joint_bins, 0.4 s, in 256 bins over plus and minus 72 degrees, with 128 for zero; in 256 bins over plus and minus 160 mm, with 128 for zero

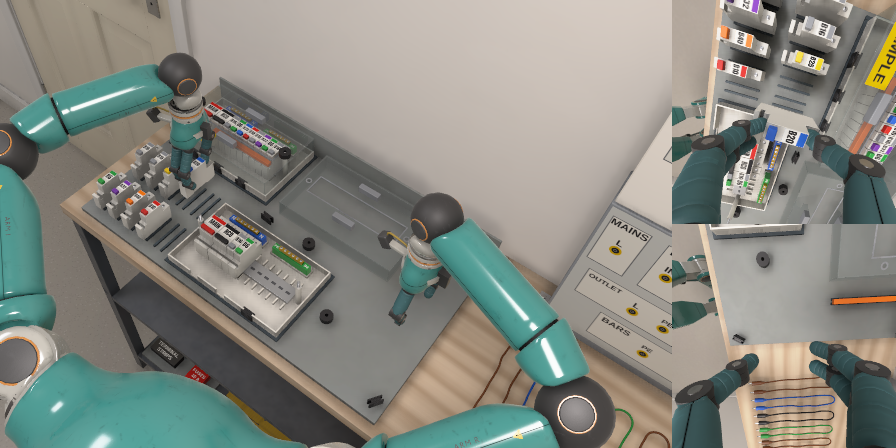R joints 145 89 -89 115 118 -97 73, 431 -253 188, 1 0 -100, 96 -28 1, 55, tips 0 -37 146, 12 36 147, -12 36 147. L joints 136 68 -92 81 -69 94 39, 581 229 154, 0 0 -100, 100 -4 0, 44, tips 0 29 145, 12 -25 147, -12 -39 147. Torso joints 352. Base. Camera -137 -274 1126, 57 17 -80, 35 -93 6

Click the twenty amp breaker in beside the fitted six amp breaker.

128 128 128 128 128 128 128 113 128 128 128 128 128 128 128 128 128 138 119 131 144 136 128 155 58 128 128 128 128 128 128 128 128 128 128 128 128 128
